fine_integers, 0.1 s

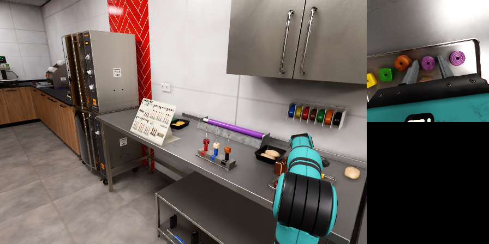R 552 162 20, 6 -37 -93, -98 -17 0, 47. Base. Camera -396 -180 602, 52 80 -31, 84 -55 1
55206,16190,1957,21918,-18372,4290,4748,0,0,0

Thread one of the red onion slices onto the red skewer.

55190,16176,1932,21879,-18504,4192,3048,-2,-12,0
